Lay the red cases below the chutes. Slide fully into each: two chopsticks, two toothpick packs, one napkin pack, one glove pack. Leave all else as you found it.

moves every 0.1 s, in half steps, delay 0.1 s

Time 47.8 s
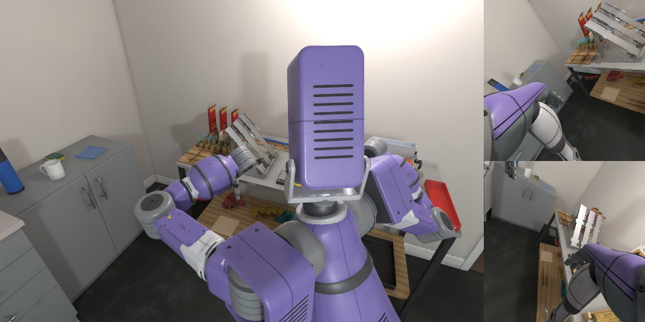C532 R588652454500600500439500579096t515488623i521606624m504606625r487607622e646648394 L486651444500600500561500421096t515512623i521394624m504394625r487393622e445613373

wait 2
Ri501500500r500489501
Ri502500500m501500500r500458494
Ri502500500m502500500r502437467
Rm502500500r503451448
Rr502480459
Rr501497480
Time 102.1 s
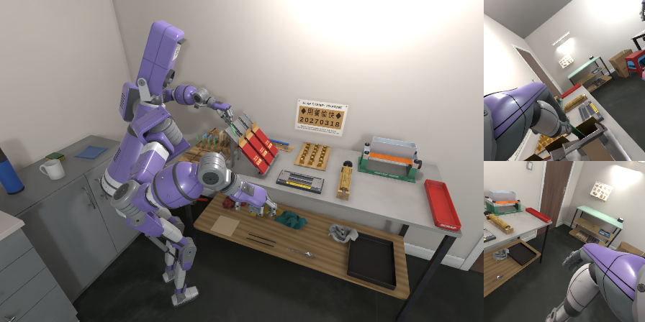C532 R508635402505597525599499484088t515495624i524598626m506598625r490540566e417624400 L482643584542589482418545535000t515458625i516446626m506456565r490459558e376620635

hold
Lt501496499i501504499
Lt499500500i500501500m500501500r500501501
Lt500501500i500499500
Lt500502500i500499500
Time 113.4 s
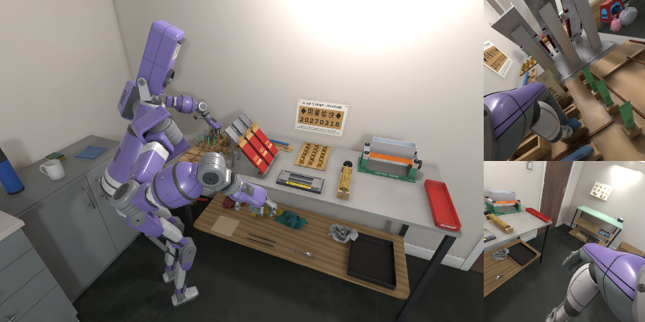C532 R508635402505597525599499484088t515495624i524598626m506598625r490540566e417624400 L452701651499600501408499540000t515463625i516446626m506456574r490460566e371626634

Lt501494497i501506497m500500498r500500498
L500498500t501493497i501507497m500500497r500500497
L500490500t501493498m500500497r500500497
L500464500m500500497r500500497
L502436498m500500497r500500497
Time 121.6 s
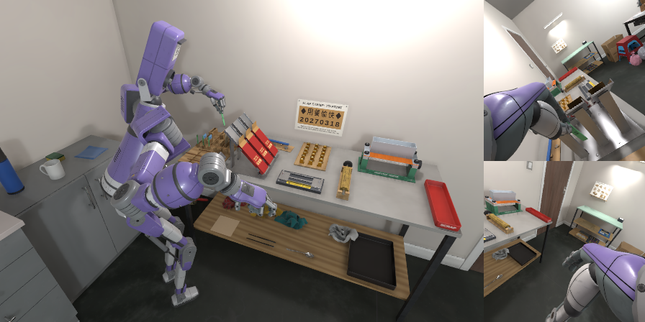C532 R508636402505597525599499484088t515495624i524598626m506598625r490540566e417624400 L469637616529595488413531538000t515459624i517446626m507456565r490458558e363610635

L558478450492500484500
L552516458494500488500
L544552470
L536564482
L528560488
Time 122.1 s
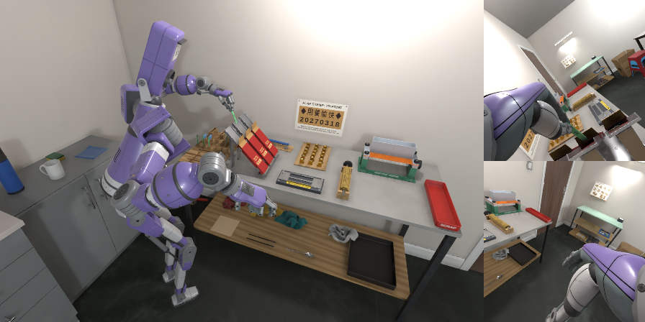C532 R508635402505597525599499484088t515495624i524598626m506598625r490540566e417624400 L485633604542589482418545535000t515459624i517446626m507455564r490458557e374613636

L522548490
L512528494
hold
hold
hold
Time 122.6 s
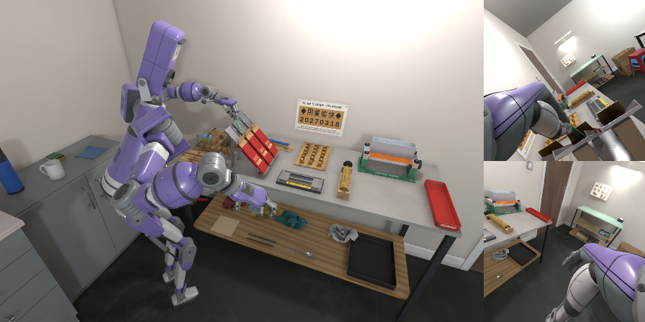C532 R508635402505597525599499484088t515495624i524598626m506598625r490540566e417624400 L490643602542589482418546535000t515459624i517446626m507455564r490458557e378617636

Lt501494498i500506498
Lt501498499i500502499
Lt500501500i500499500
Lt500501500
Lt500502500i500498500
Lt500503500i500498500
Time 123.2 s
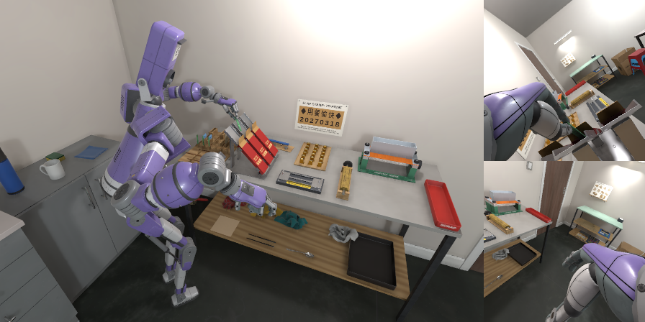C532 R508635402505597525599499484088t515495624i524598626m506598625r490540566e417624400 L489643602542589482418545535000t515460625i517445626m507455564r490458557e378617636

Lt500506500i500495500m500500502r500500501
Lt500506500i499495500m500501505r500501505
Lm500500504r500502506
Li499498500m500501506r500501505
L498500502m500501504r500501504
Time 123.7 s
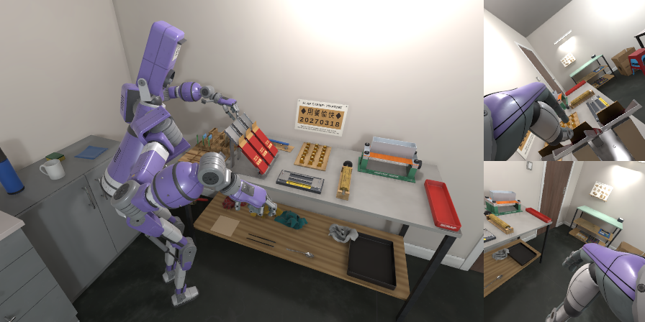C532 R508635402505597525599499484088t515495624i524598626m506598625r490540566e417624400 L489643602542589482418545535004t515467624i516439626m507456568r490459562e378617636

L482502512502500504500m500501504
L464508524504500510500
L442518540508500516500
L428528550510500520500e446482498
L420542552510500522500m499500501e442482496
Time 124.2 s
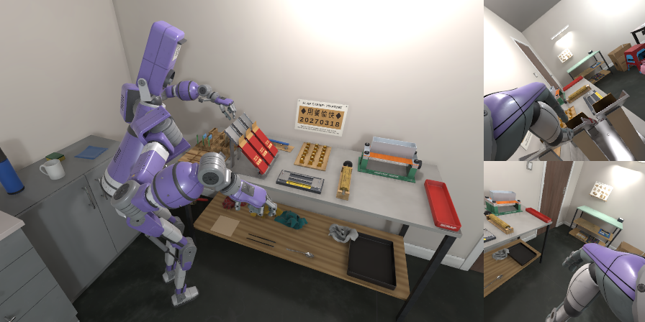C532 R508635402505597525599499484088t515495624i524598626m506598625r490540566e417624400 L482645607535592485415538537005t515467624i516439626m507457573r490460566e372616636

L420554552510502524500e446488494
L424564550510500524500
L426568550510500524500
L424576550510500526500
L430572546510500524500
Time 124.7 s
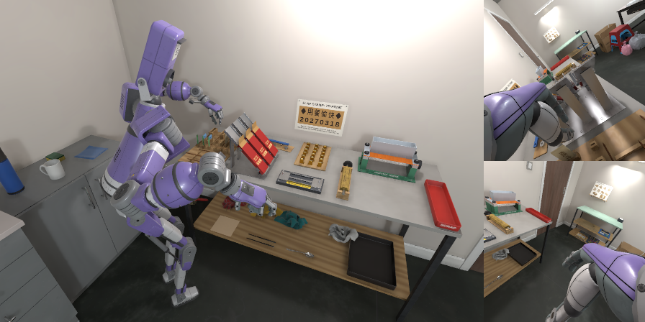C532 R508635402505597525599499484088t515495624i524598626m506598625r490540566e417624400 L459661621515599494409516539005t515467624i516439626m506457574r490460566e358613634

L440574540508500520500
L454576530506500514500
L474564518504500508500
L488548508
L498526502502500502500
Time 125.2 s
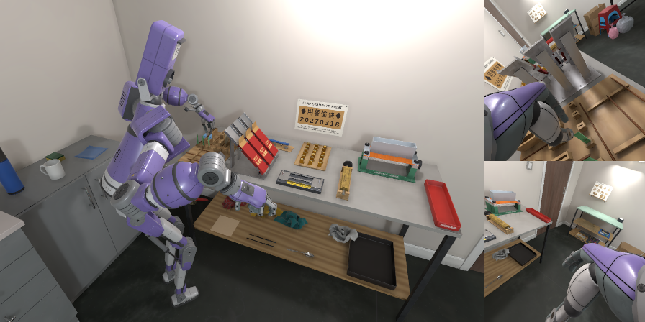C532 R508635402505597525599499484088t515495624i524598626m506598625r490540566e417624400 L444681631499600500408499540005t515467624i516439626m506457574r490460566e353614633

hold
hold
hold
L500514498
L500530498t500497500i500504500
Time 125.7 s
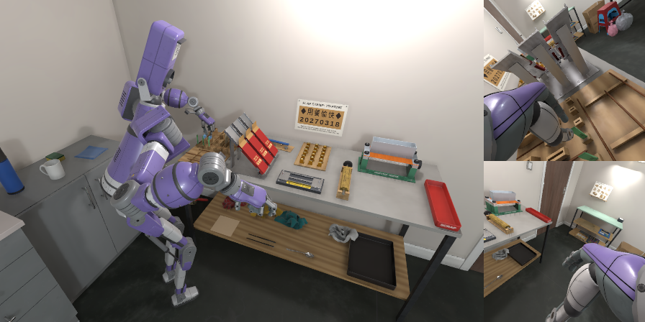C532 R508635402505597525599499484088t515495624i524598626m506598625r490540566e417624400 L444684631498600501408498540005t515467624i516439626m506457574r490460566e353615633

L500534498t500495500i500506500
L500526498t500495500i500506500
L500516498t500495500i501506500
Lt500495500i501506500
Lt500495500
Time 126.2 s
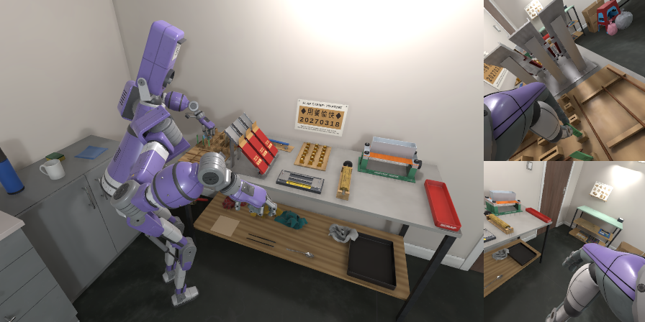C532 R508635402505597525599499484088t515495624i524598626m506598625r490540566e417624400 L444691630498600501408498540000t515463625i516444626m506457574r490460566e355617633

Lt500497499i500505499
L500498500t501493497i501508497m500500498r500499498
L500492500i502509497m501500497r500500497
L500464500t501490497i501508498m501500497r500500497
L500436500498500498500m500500497r500500497
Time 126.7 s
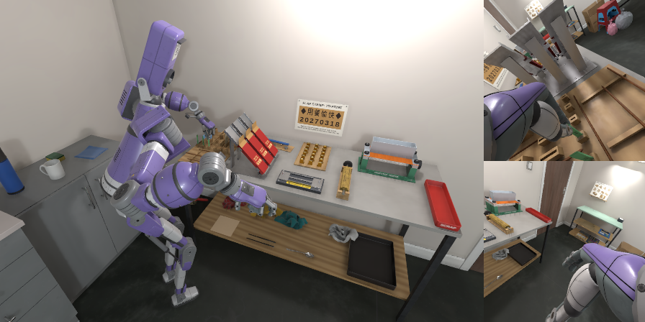C532 R508635402505597525599499484088t515495624i524598626m506598625r490540566e417624400 L444690630498600501408498540000t515463625i517450625m506457573r490460564e355617633

L504420498m500500497r500500497
L512414492498500498500t501491497m500500497r500500497
L530410484496500494500
L546406478496500490500m500500497r500499498e520484508
L554406474494500488500
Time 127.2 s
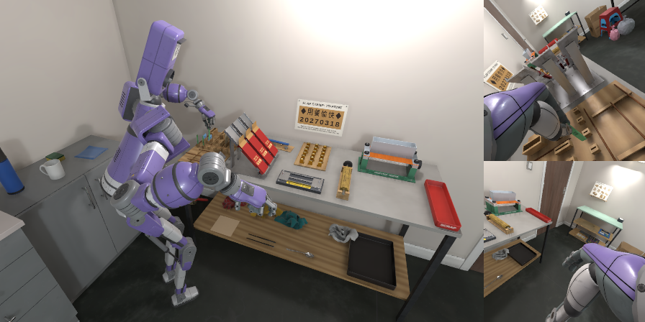C532 R508635402505597525599499484088t515495624i524598626m506598625r490540566e417624400 L447669629501600499408502540000t515460624i516448626m506457568r490460559e353613633

L556404470494500486500
L558406468492500484500m500499498r500499499
L560412468492500482500
L566414468490500476500
L568418466488500472500
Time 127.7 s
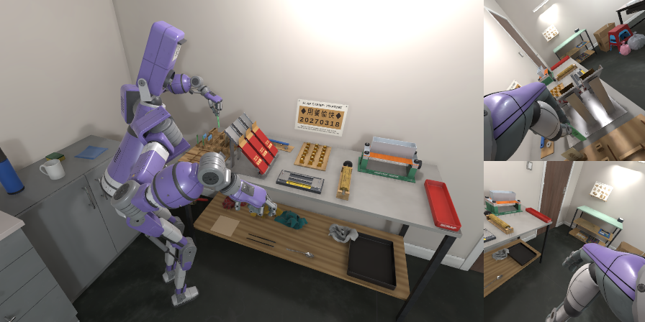C532 R508635402505597525599499484088t515495624i524598626m506598625r490540566e417624400 L463644620515599494409516539000t515460624i516448626m506456565r490458557e362610635

L570430464486500468500
L568450464486500468500
L560492468490500476500e532510500
L550532476494500488500
L542554482
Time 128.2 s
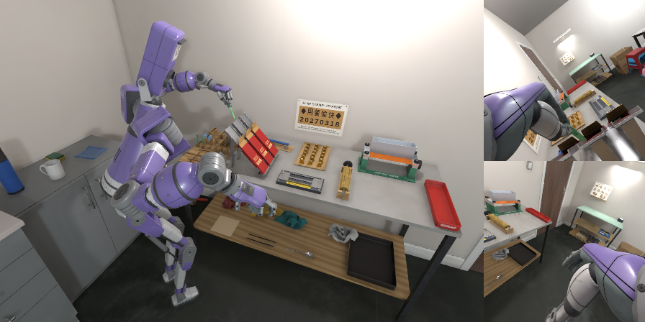C532 R508635402505597525599499484088t515495624i524598626m506598625r490540566e417624400 L482628611539590483417543536000t515460624i516448626m506456564r490458557e373611636

L532562486
L526556488500500498500
L518542492
L510524496
hold
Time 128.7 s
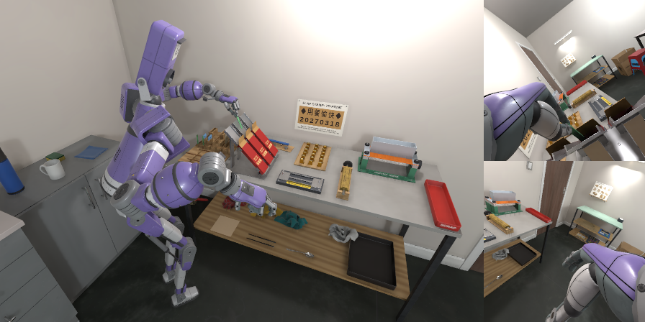C532 R508635402505597525599499484088t515495624i524598626m506598625r490540566e417624400 L491641607542589481418546536000t515460624i516448626m506456564r490458557e379618636

hold
hold
Lt501496499i501504499
Lt501500500i500501500
Lt500501500i500499500
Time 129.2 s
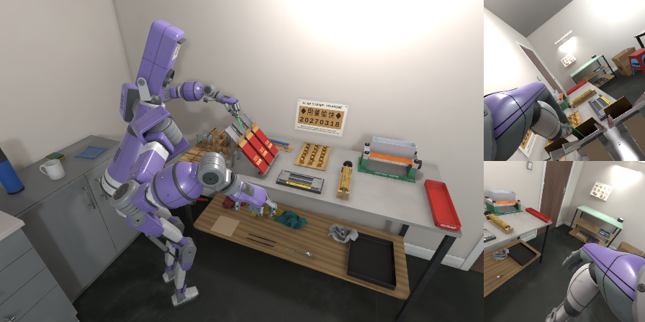C532 R508635402505597525599499484088t515495624i524598626m506598625r490540566e417624400 L492643607542589482418546535000t515461625i517447626m506456564r490458557e380618636

Lt500502500i500499500
Lt500502500i500497500
Lt500502499i499494500
Lt501506499i498484500m500501504r500501503
Li498484500m500500506r500501505
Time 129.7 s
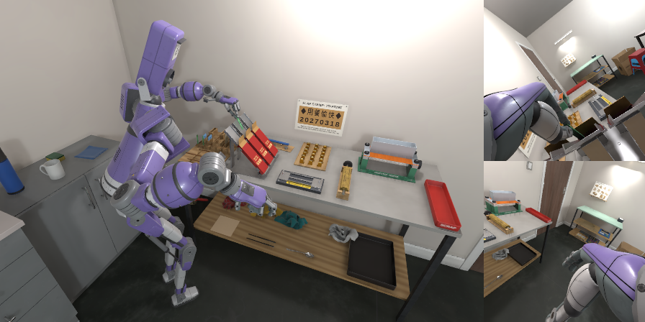C532 R508635402505597525599499484088t515495624i524598626m506598625r490540566e417624400 L492643607542589482418546535000t515465624i516447626m506456565r490458557e380618636

Lt500503500i499492499m500500504r500501506
Lt500499500i500501499m500500502r500501505
L492502508502500502500m500500502
L478504526504500506500i500503500r500500502
L464512548506498512500m500500502
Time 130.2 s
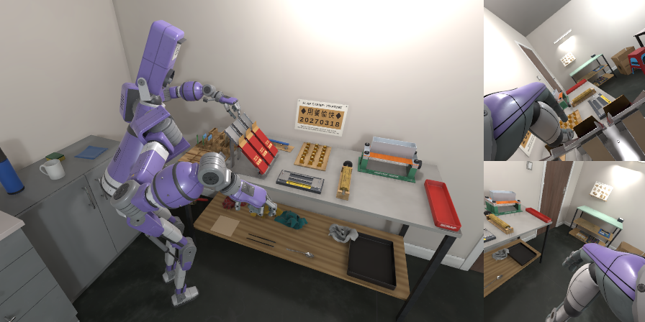C532 R508635402505597525599499484088t515495624i524598626m506598625r490540566e417624400 L491643608541589482418545536006t515468624i515437625m507456570r490460565e379618636

L454526568508498520500m500500502
L452546580510500526500m500500502e482488502
L460564578512500530500m500500502
L470578578514500532500
L476586574514500532500
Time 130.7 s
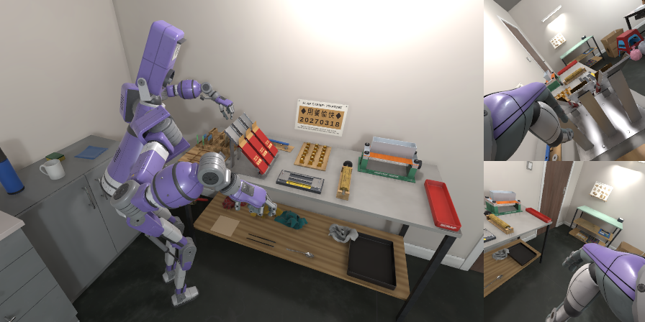C532 R508635402505597525599499484088t515495624i524598626m506598625r490540566e417624400 L478656628520598491410522538005t515468624i515439626m507456574r490460566e374616636

L480590564514500528500
L486590552512500522500
L490580534508500516500
L496562516504500508500
L498540506
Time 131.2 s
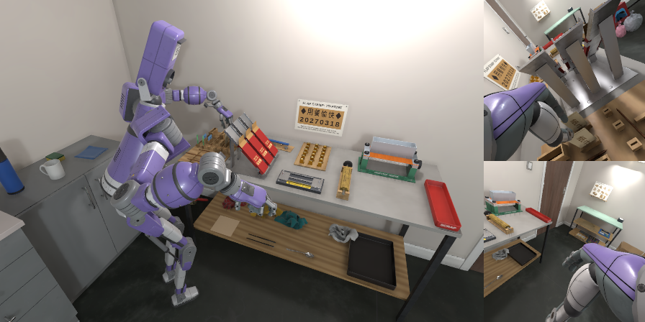C532 R508635402505597525599499484088t515495624i524598626m506598625r490540566e417624400 L473679642499600500408499540005t515468624i515439626m507456574r490460566e381621635

L500516502502500500500
L500502500
Le502490502
hold
hold
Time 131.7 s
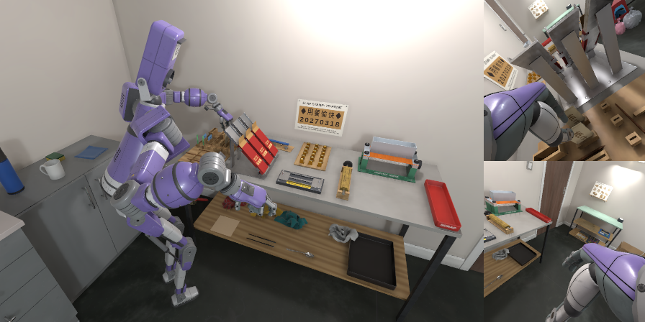C532 R508635402505597525599499484088t515495624i524598626m506598625r490540566e417624400 L473682642499600501408498540005t515468624i515439626m507456574r490460566e382622635

hold
L500514500
L502530500t500498500i501504500
L502536500t500496500i501506500
L500530500i501506500
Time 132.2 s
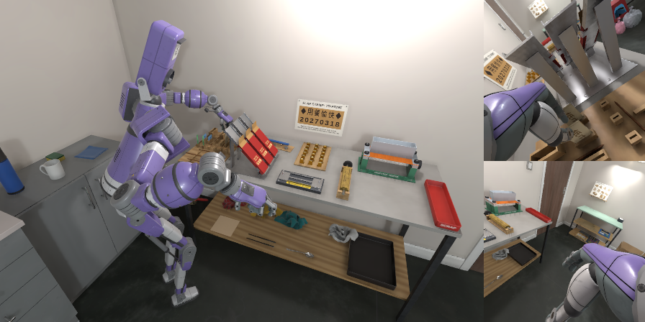C532 R508635402505597525599499484088t515495624i524598626m506598625r490540566e417624400 L473685642499600501408498540004t515467624i516440626m507456574r490460566e383623634

L500516500t500496500i501506500
Lt500496500i501506499
Li500504499
Lt500499500i500503499
L500498500t501495498i501506498m500500499r500500499
L500490500t500493497i501508497m500500497r500500497
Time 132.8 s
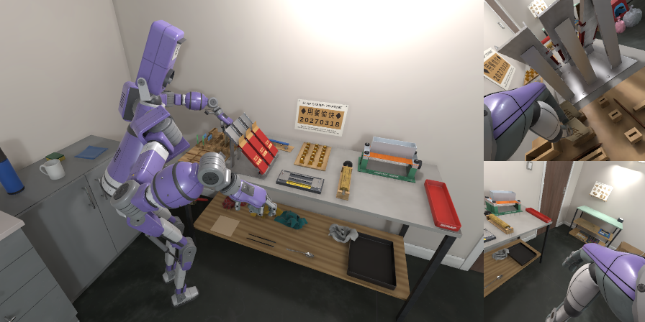C532 R508635402505597525599499484088t515495624i524598626m506598625r490540566e417624400 L473690643499600501408498540000t515463625i516447626m507456574r490460566e384625634

L500464500
L500436498t500493498i501507498m500500497r500500497
L498418494m500500497r500500497
L496410490498500498500t501493498m500500497
L492402476496500494500m500500497r500500497e474462508
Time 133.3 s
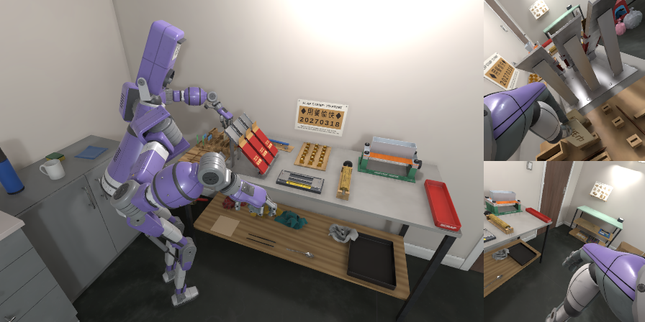C532 R508635402505597525599499484088t515495624i524598626m506598625r490540566e417624400 L473677642499600501408498540000t515462624i517448626m507456570r490459562e382621635

L486396462496500492500e464460508
L482392454494500490500m500500497r500499498e460468504
L482396452494500488500e466472502
L484392452494500488500e468472500
L488396450492500488500m500499499r500499499e478474500
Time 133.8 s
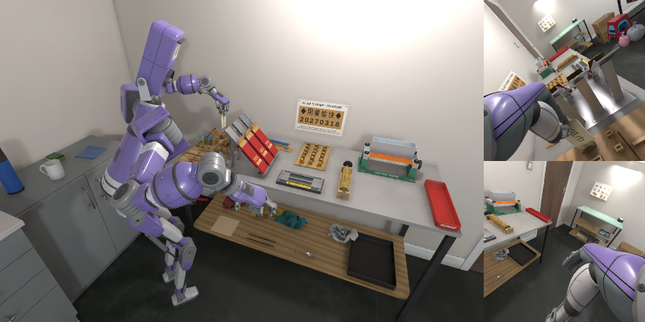C532 R508635402505597525599499484088t515495624i524598626m506598625r490540566e417624400 L470652633506600498408507539000t515462624i517448626m507456566r490459558e372611636

L502402444490500482500e486478500
L520414436488500474500
L544446434484500466500
L562484436482502464500
L562522450486502472500
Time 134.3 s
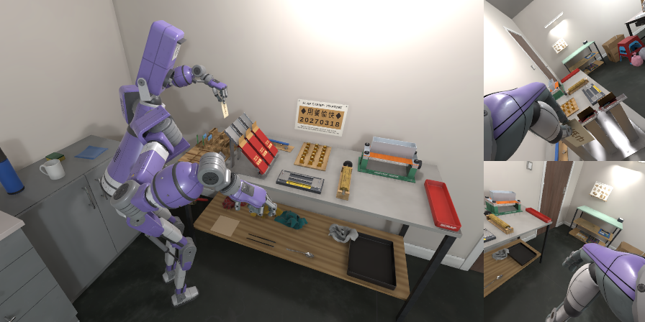C532 R508635402505597525599499484088t515495624i524598626m506598625r490540566e417624400 L473625615528595488412531537000t515462624i517448626m507455564r490458557e369607636

L548546468494500484500
L540560478496500492500
L534566484e524520498
L526558488
L520542490
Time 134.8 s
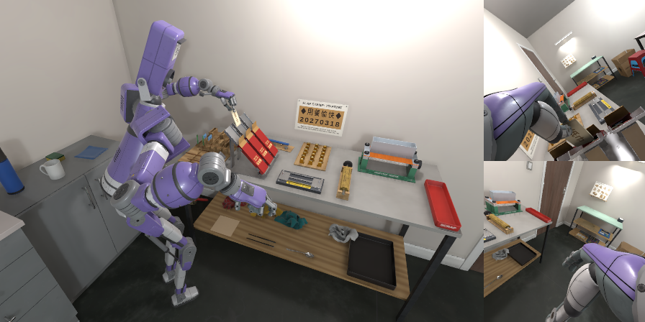C532 R508635402505597525599499484088t515495624i524598626m506598625r490540566e417624400 L487634606541589481418545535000t515462624i517448626m507455564r490458557e376614636

L512526496
hold
hold
hold
hold
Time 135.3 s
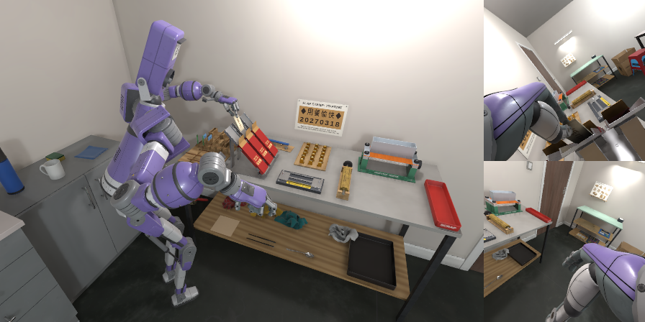C532 R508635402505597525599499484088t515495624i524598626m506598625r490540566e417624400 L490642605542589481418546535000t515462624i517448626m507455564r490458557e379617636

Lt502495498i501505498
Lt500498500i500502500
Lt500501500i500499500
Li500499500
Lt500502500i500498500
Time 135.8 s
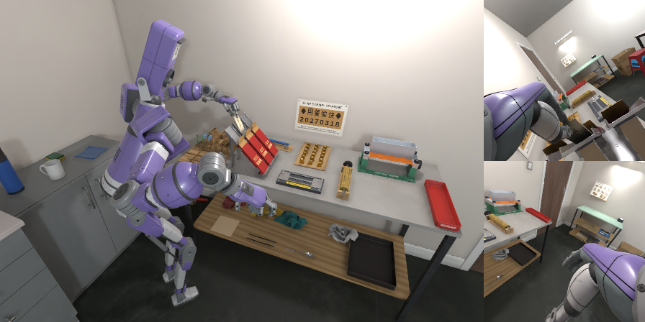C532 R508635402505597525599499484088t515495624i524598626m506598625r490540566e417624400 L490642605542589482418546535000t515464624i516447626m507455564r490458557e379617636

Lt500502500i500498500
Lt500505500i499493500m500500502r500501501
Li499492500m500501505r500501505
Lt500502500i499494500m500500504r500501505
Lm500501506r500501506
